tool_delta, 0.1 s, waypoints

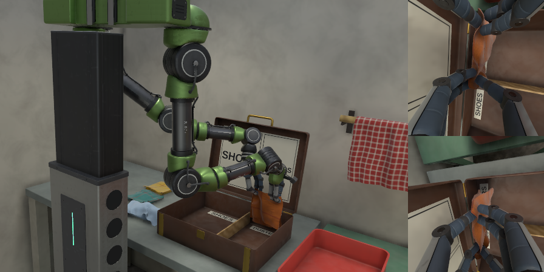R 332 564 1361, 16 95 25, -56 30 -77, 0, tips 0 -8 146, 12 11 146, -12 7 148. L 254 564 1417, 36 93 10, -56 29 -78, 0, tips 0 7 143, 12 -8 147, -12 -12 145. Base. Camera 1532, 1 23 97, 100 -5 0

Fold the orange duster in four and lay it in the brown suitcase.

R501504502500500500500t500515493i500493497m500486493 L500504501t500491496i500511495m500506498 B500499500
